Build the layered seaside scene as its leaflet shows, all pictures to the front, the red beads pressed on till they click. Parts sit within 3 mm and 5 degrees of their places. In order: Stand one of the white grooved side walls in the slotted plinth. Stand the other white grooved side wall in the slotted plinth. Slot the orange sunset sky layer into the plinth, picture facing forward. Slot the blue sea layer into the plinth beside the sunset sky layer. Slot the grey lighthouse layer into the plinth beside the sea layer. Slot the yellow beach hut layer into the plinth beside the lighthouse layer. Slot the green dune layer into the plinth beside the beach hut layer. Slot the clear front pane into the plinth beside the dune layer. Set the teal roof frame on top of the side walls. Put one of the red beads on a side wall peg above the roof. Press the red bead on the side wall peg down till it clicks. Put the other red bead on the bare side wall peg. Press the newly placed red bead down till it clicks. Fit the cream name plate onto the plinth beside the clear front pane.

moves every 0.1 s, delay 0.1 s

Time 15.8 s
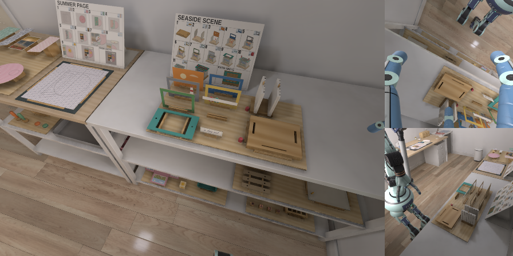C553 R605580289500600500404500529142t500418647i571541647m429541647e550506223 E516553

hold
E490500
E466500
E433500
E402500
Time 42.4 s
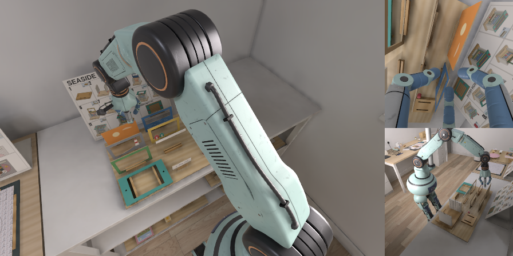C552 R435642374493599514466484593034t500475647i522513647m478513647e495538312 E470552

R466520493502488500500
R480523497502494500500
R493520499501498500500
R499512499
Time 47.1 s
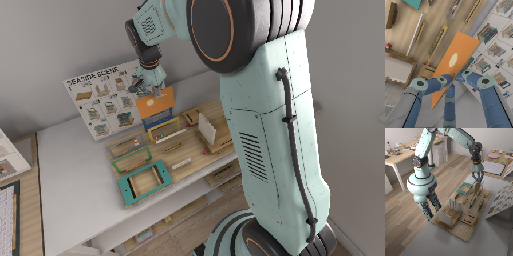C552 R466618381493598517452481585009t500497645i514510647m486510647e516520304 E470552

R554498511501500498500
R554498511
R554498511
R554497511
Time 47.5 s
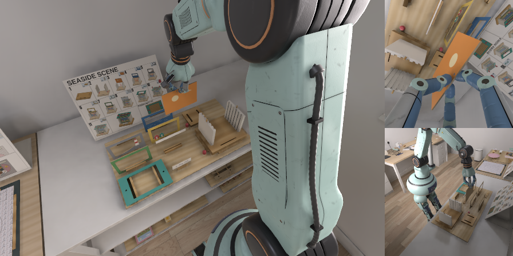C552 R493617386494598518451481585009t500497645i514510647m486510647e526517302 E470552

R553498510500500498500
R553499510
R548502510501500498500
R539506508
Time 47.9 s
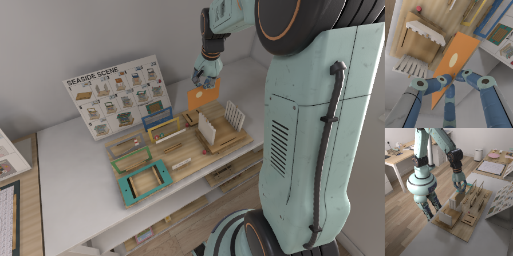C552 R517616390494598518451482585009t500497645i514510647m486510647e533516302 E470552

R524512505
R510515502
R503510501
hold
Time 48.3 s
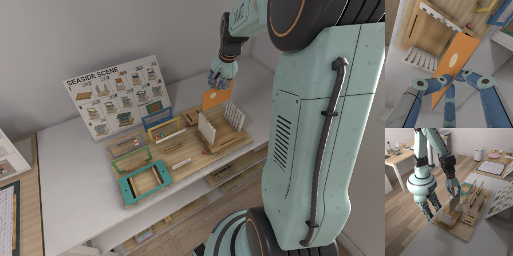C552 R529621393495598519451482585009t500497645i514510647m486510647e536517305 E470552

R500500500
hold
hold
R500503500499501500500
R500506500499502500500
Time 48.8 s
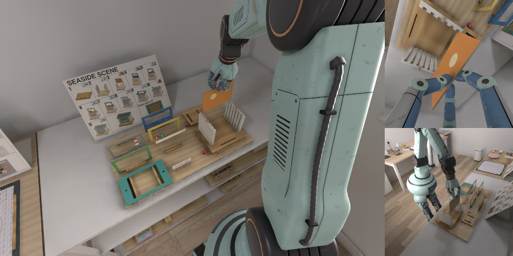C552 R529622393496598519451482585009t500497645i514510647m486510647e536517306 E470552

R500508501
R499508500
R498506499
R498505499
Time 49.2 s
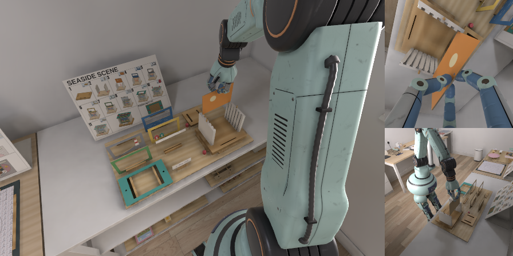C552 R529625393496598518452482586009t500497645i514510647m486510647e536518307 E470552

R499507499
R501508500499500501500
R501506501
hold
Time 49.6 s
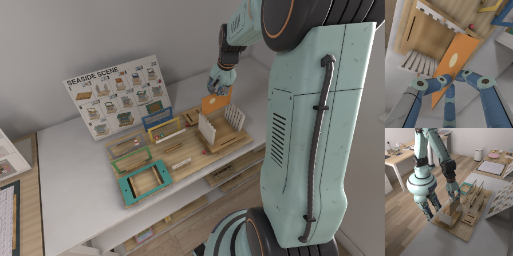C552 R529628393495598517452483586009t500497645i514510647m486510647e536519309 E470552

hold
hold
R502507501499500501500
R503516502499500503500
R503523502499500503500
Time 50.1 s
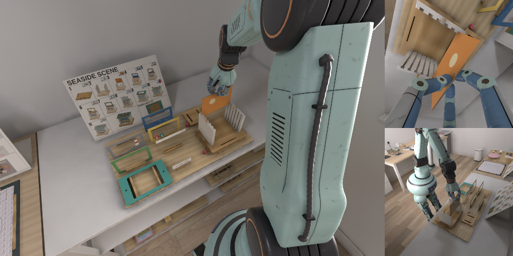C552 R529629393495598517452483586009t500497645i514510647m486510647e536520310 E470552

R503528502499500502500
R502532501
R500533500
R500528500500500501500
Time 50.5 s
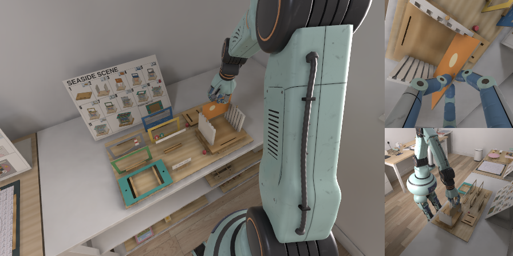C552 R530642394491598515453483587009t500497645i514510647m486510647e537524317 E470552

R500524500
R500518500500500500500
R500513500
R500507499
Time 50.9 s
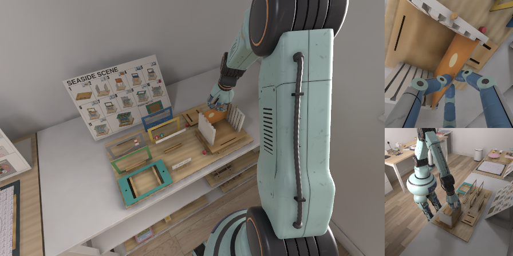C552 R530652394491598515453483587009t500497645i514510647m486510647e537529323 E470552

hold
Rt500503497i499497500m500497500
Rt500504496i499495500m501495500
Rt500503497i499496500m501496500
Rt500502499i500498499m501498499
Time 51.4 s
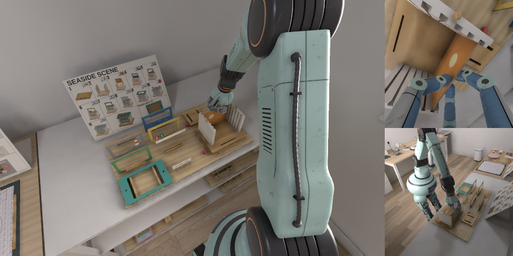C552 R530654393491598515453482587010t500496644i514510648m486510648e537530323 E470552

R500501499t500500501i501500499m499500499
R501500499t500498500i503502499m497502499
R501498499t500496500i505502499m495502499
R500491500t500480501i513505500m488505500
R500482500i513504500m487504500
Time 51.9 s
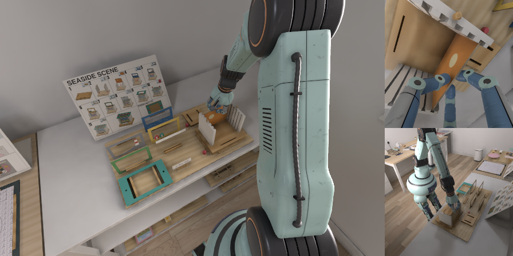C552 R530654393491598515453483587015t500494644i516512647m484512647e537529323 E470552

R499473500t500486502i508502500m491502500
R497470501i499498500m501498500
R485477501i495497500m505497500
R472487500
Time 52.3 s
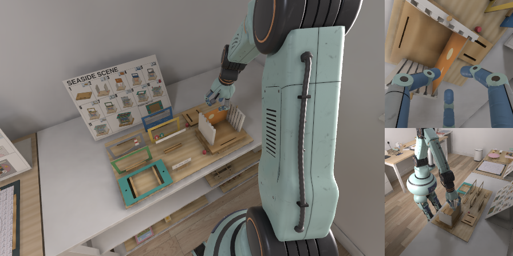C552 R529643393491598515453482587041t500475646i526515647m473515647e537525318 E470552

R456495501
R443500501
R439504500
R439504499
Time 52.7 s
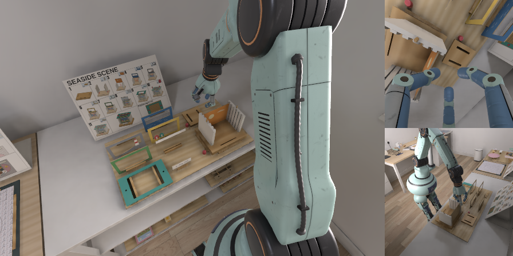C552 R511640394491599515453483587034t500475647i522512647m478513647e529525317 E470552

R438504499501499501500
R438503500
R438503500
R441505500
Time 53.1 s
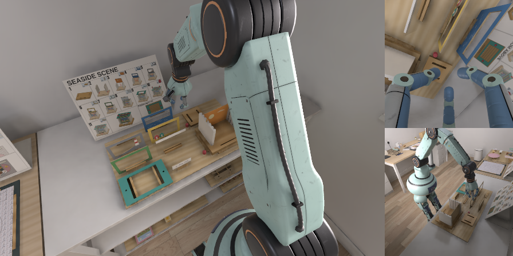C552 R484642394491598516452482586034t500475647i522512647m478513647e517530318 E470552

R451513500
R464520500
R481523500
R493521500
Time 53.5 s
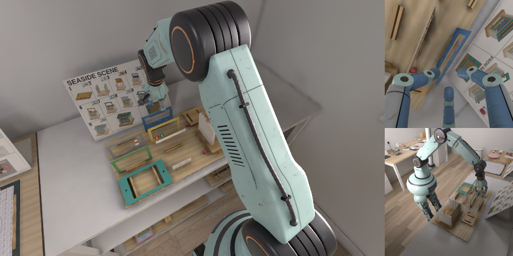C552 R464646394491598515452482586034t500475647i522512647m478513647e506539322 E470552

R499512500
hold
hold
R500500500
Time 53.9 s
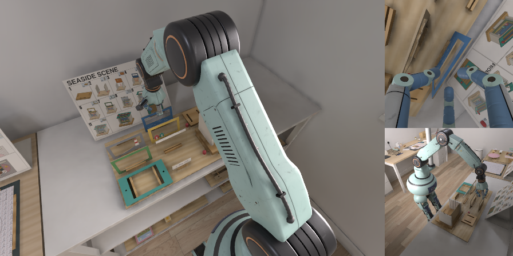C552 R461653394491598516452482586034t500475647i522512647m478513647e504542323 E470552

R500502500t500495500i504503500m496502500
R501508500
R501514500501500500500m496502500
R501515500i502501500
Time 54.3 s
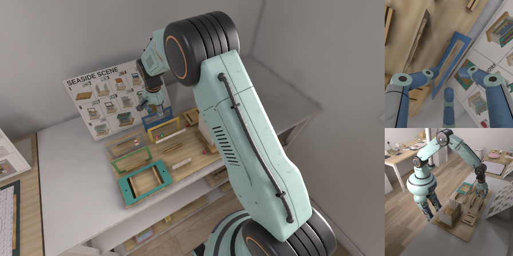C552 R461654394491598516452482586040t500472647i524514647m476514647e504542324 E470552

R500512500
R500507500
hold
hold
